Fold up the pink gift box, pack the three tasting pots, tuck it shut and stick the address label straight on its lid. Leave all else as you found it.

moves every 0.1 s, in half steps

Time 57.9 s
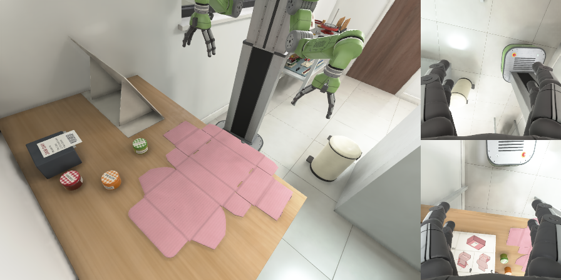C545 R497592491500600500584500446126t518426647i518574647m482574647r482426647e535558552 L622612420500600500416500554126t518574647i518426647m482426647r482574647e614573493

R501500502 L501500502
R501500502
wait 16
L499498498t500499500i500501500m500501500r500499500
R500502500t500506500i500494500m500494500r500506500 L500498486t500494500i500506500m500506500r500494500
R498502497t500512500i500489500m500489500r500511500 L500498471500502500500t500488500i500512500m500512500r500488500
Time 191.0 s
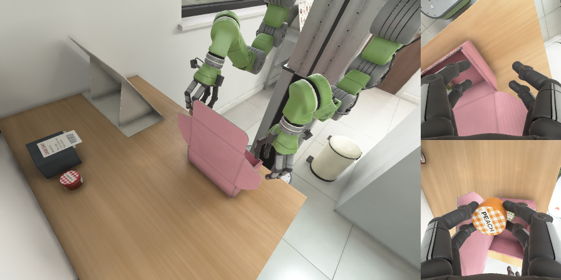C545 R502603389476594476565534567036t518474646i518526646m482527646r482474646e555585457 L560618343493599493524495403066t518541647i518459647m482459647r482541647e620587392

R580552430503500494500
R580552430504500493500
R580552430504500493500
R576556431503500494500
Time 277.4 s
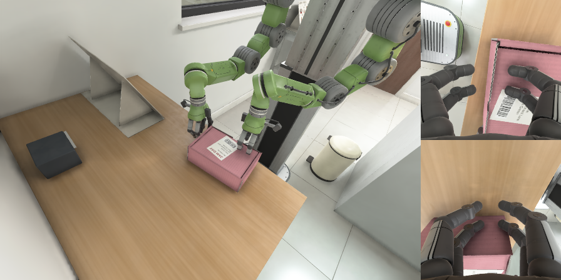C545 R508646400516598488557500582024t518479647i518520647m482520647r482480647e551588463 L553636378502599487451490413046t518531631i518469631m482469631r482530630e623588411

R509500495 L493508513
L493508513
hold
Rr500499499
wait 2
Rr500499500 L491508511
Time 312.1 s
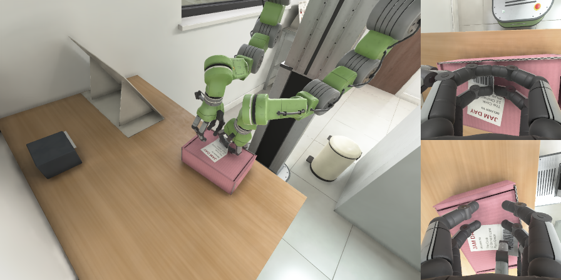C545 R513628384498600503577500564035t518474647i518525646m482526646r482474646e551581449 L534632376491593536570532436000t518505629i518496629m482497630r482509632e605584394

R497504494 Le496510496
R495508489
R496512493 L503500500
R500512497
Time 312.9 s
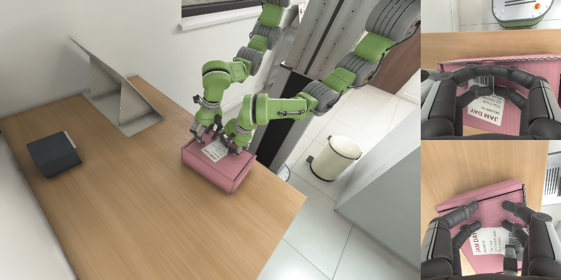C545 R511631382497600502577501564035t518474647i518525646m482526646r482475645e550583447 L534632376491593536570532436000t518505629i518496629m482497630r482509632e605585394

R504522504m500500501r500498502
R504524504
Rr500497502
hold
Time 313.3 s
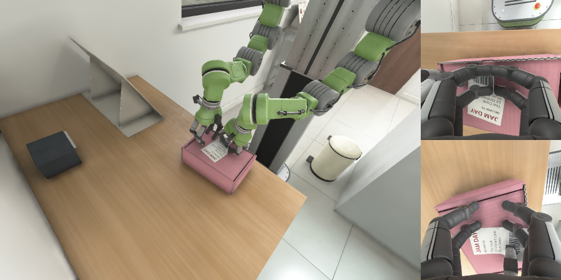C545 R511632382497600500577502564035t518474646i518525646m482527646r482476645e550583447 L534632376491593536570532436000t518505629i518496629m482497630r482509632e604585394

Rr500496503
Rr500495503 L501500501
Rm500498502
hold
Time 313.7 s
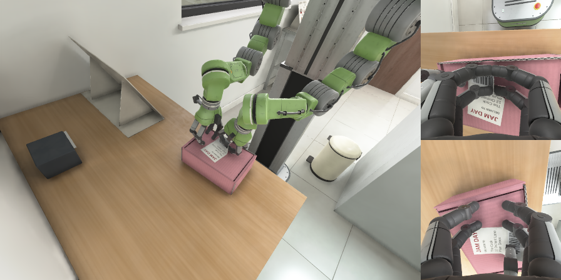C545 R511631382498600500577502564035t518474646i518525646m482527646r482476646e550583447 L534632376491593536570532436000t518505629i518496629m482497630r482509632e604585394

R506526503r500494504
R506528503r500493503 L503500500503500500500
R506532503 L503500500504498502500
R506534503r500492503 L503498500506498500500
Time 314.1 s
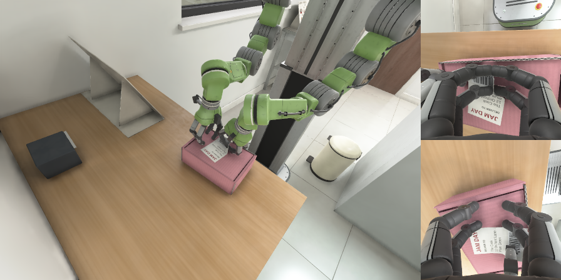C545 R511631382498600500577502564035t518474647i518525646m482527646r482476646e550583447 L534632376490592537570533437000t518505629i518496629m482497630r482509632e604585393

R507536504 L503496500506500500500
Rr500491504 L500494497506500500500
Rm500498502 L499494496508498500500
Rr500491504 L497492494508498500500
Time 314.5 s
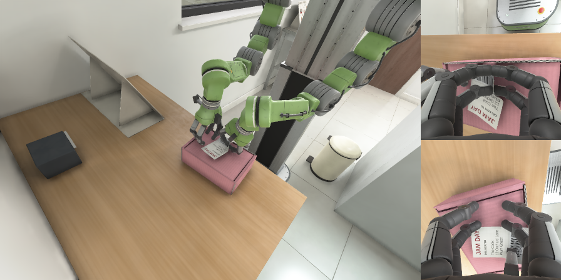C545 R511631382498600499577502564035t518474647i518525646m482526646r482475646e550583447 L534630377490590542571536439000t518505629i518496629m482497630r482509632e604585392

L497492494507498499500
L496492496507500499500
L496494496507500499500
Rr500490504 L497494494
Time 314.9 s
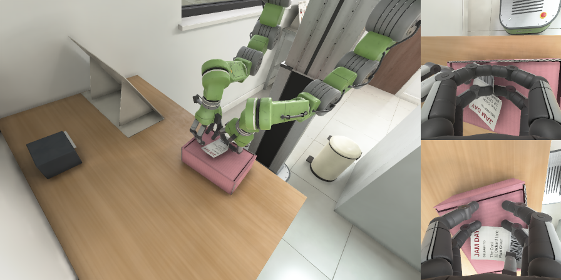C545 R511631382498600499577502564035t518474647i518525646m482526647r482475646e550583447 L534628376490588546571539441000t518505629i518496629m482497630r482509632e603583390

L497496494
Rm500499502
hold
Rr500489504
Rm500500501
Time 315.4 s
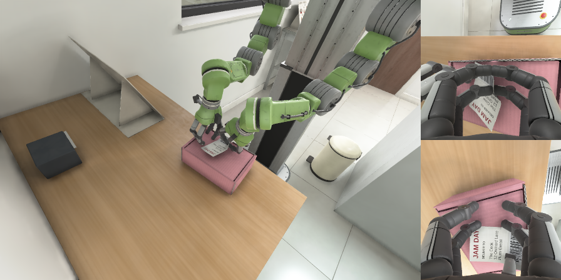C545 R511631382498600499577502564035t518474647i518525646m482525647r482475646e550583447 L534628376490588546571539441000t518505629i518496629m482497630r482509632e603583390

hold
hold
Rr500488503 L497502494
L496502493
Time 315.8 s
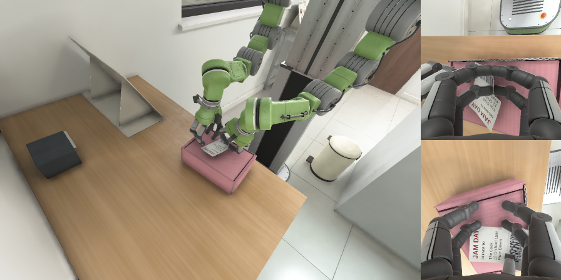C545 R511631382497600499577503564035t518474647i518525646m482526646r482475646e550583447 L534628376490588546571539441000t518505629i518496629m482497630r482509632e603583390

Rr500487504
Rm500501502
hold
Rr500487504
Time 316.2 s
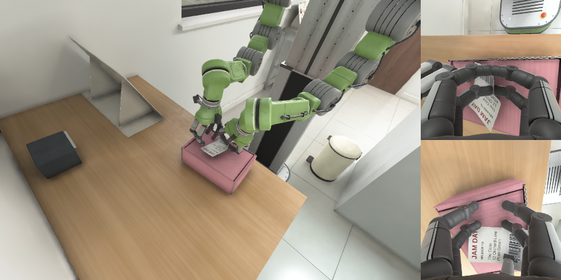C545 R511631382497600499577502564035t518474647i518525646m482526646r482475646e550583447 L533628376490588546571539441000t518505629i518496629m482497630r482509632e602582390

R504534502
R504524502r500486504
R506512503
R504500502
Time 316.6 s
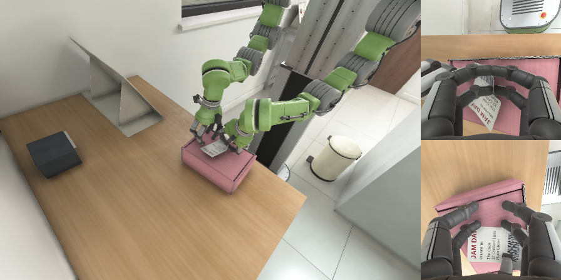C545 R512631382498600501577501564035t518474647i518525646m482525648r482474647e550583447 L533628375490588546571539441000t518505629i518496629m482497630r482509632e602582390

R499486501
R480468499m500501500 L501500501
R463454496501504501500t500503500i500498500m500495499r500506499 L501500504499498501500
R458450490499522499500t500505500i500496500r500512497 L500500506497496503500
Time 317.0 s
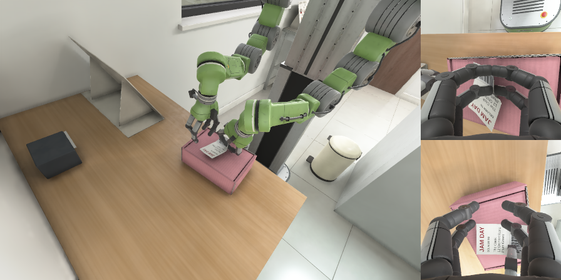C545 R506624381498600502579501562033t518476647i518525646m482524648r482467649e547579445 L533629375489588545572539442000t518505629i518496629m482497630r482509632e603583390

R459458486499542496500r500513497 L498500507496492504500
R469474482497558494500t500501500i500499500m500496499 L494502505496490504500
R481486480497566494500t500506498i500492498m500490496r500512496 L493504507494488505500
R488492478496570493500t500501500i500499501m500500499r500504500 L493504507494488505500
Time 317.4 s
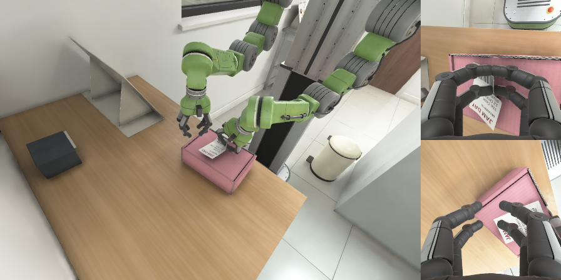C545 R500619376503600500597497523022t518481646i518519645m482516645r482480645e541574439 L531629376483590541575539446000t518505629i518496629m482497630r482509632e605586392

R489492480496570496500i500500501 L494504508494488505500
R495494483497566497500m500505502 L496504507494488505500
R505496485499560499500r500499500 L494504508494490505500
R516502485500552500500t500499500 L497510508494492505500
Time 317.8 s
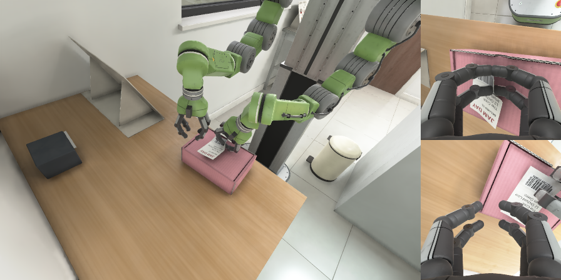C545 R500618372504600497597495477025t518480646i518521647m482521647r482479647e538575437 L529630377477590536577540450000t518505629i518496629m482497630r482509632e608589395

R524506485501544501500 L498512507494494505500
R527510485504538504500 L501508504
R530508485504536504500 L503502503
R529508487504534504500
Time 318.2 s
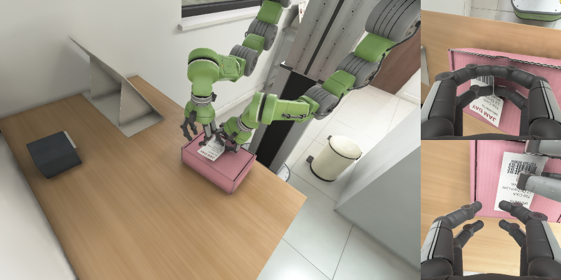C545 R504620369502600499588498453026t518479646i518521647m482521647r482479646e541577435 L529632378474591533578540451000t518505629i518496629m482497630r482509632e610591397

R523506489503530503500
R514504495501516501500
hold
R503500503
hold
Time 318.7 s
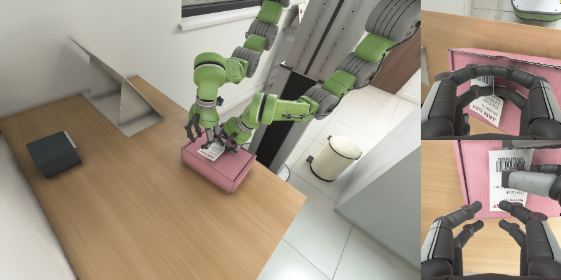C545 R507621367500600500581500441026t518479646i518521647m482521647r482479646e543578433 L529632378474591533578540451000t518505629i518496629m482497630r482509632e610591397

hold
hold
L503500503
R500498503 L504498504
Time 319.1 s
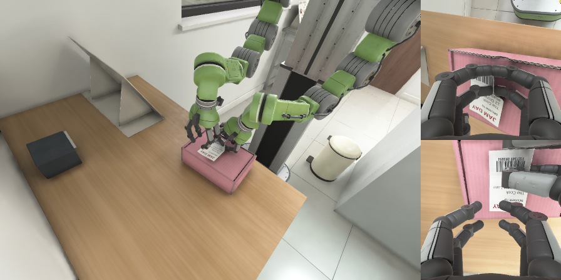C545 R507622368500600500581500441026t518479646i518521647m482521647r482479646e543578433 L529632378474591533578540451000t518505629i518496629m482497630r482509632e610591397

L504498504
hold
hold
R503500503
R506502503 L503500500499498501500
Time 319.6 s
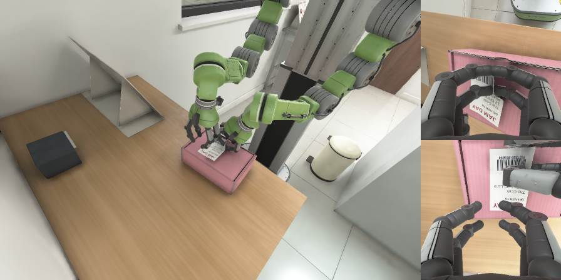C545 R507621368500600500581500441026t518479646i518521647m482521647r482479646e543578434 L530632378474591533578540451000t518505629i518496629m482497630r482509632e610592397

R507504502 L501502499497498503500
R510506502 L501504499494500505500
R510510502 L501504501493500507500
R510514502 L503504503493500504500
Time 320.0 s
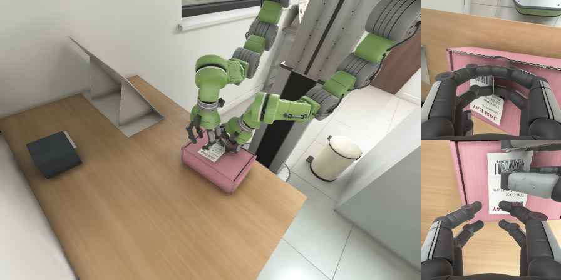C545 R509623368500600500581500441026t518479646i518521647m482521647r482479646e544579434 L529633378471591530576541450000t518505629i518496629m482497630r482509632e612593399

R508514500 L503504503494500503500
R506510500 L501504501
R504506502
hold
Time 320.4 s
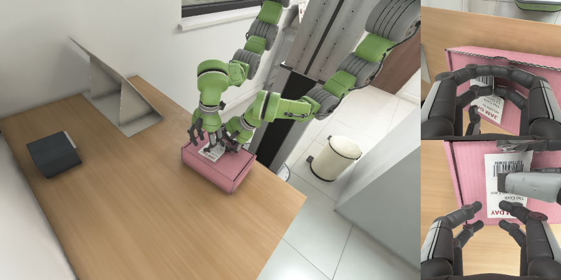C545 R510626368500600500581500441026t518479646i518521647m482521647r482479646e545581434 L530633378470591527576540449000t518505629i518496629m482497630r482509632e613594400

hold
hold
R503508500
R504516499
R504520499
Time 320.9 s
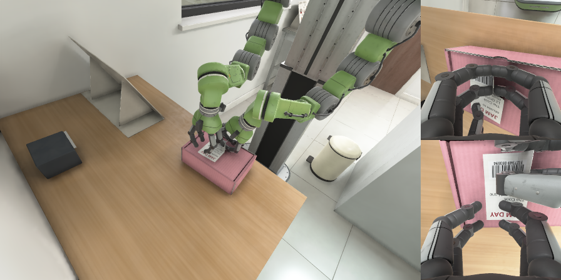C545 R510627368500600500581500441026t518479646i518521647m482521647r482479646e545581435 L529633378470591527576540449000t518505629i518496629m482497630r482509632e613594400

R501520501
R501518501
R500516503
R503516503
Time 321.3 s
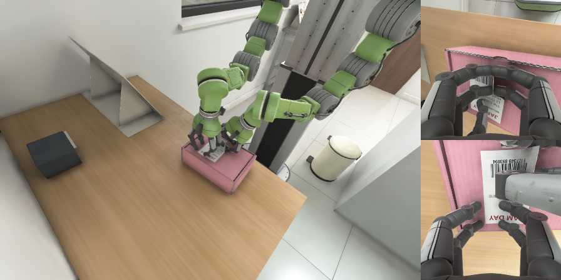C545 R511631367500600499581500442026t518479646i518520647m482520646r482479646e545583435 L530633378470591527576540449000t518505629i518496629m482497630r482509632e613594400

R501520504 L501502501501500501500
R500522503
R498524504
Ri500502501m500502502
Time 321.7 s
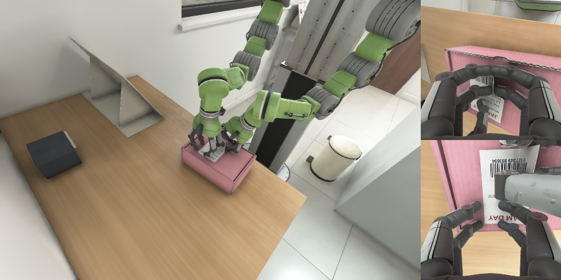C545 R511631367500600498581499442025t518479646i518520646m482519645r482479646e545583435 L530633378470591527576540449000t518505629i518496629m482497630r482509632e613594400

R500524506m500503502
Rr500501501
Ri500503501
Rm500504502
Ri500503502m500504503
Rr500500502 L499500499500500500500
Rm500504503
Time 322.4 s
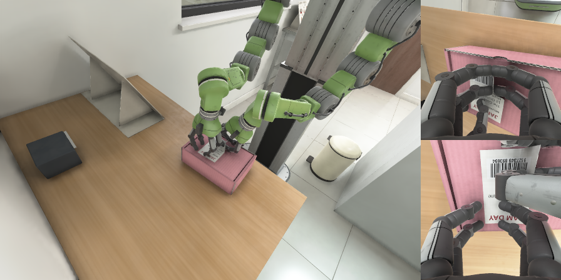C545 R511631367500600498581499442025t518479646i518520646m482520646r482479646e545583435 L530633378470592527576540449000t518505629i518496629m482497630r482509632e612594399

Ri500503502
hold
Rm500505503
Ri500504502 Lt500487490i500521483m500520482r500476480
Rr500499501 Lt500500497i500504494m500504493r500491491
Lt500511501i500488501m500488500r500506498
Lt500513502i500485502m500484501r500510500
